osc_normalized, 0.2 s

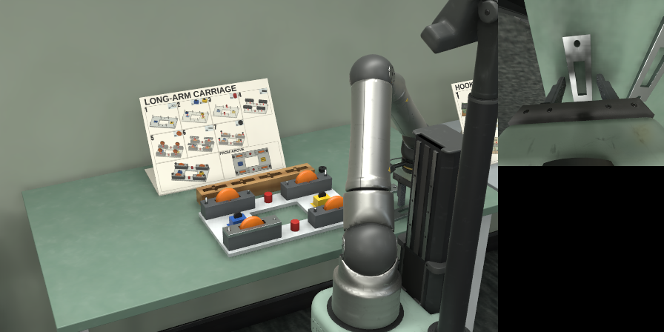R -333 -349 15, 0 0 -100, 13 -99 0, 60. Base. Camera 704 950 959, -35 -82 -45, -92 40 -3

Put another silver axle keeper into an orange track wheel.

[0.000, 0.000, -0.007, 0.000, 0.000, 0.000, -0.10, 0.000, 0.000, 0.000]
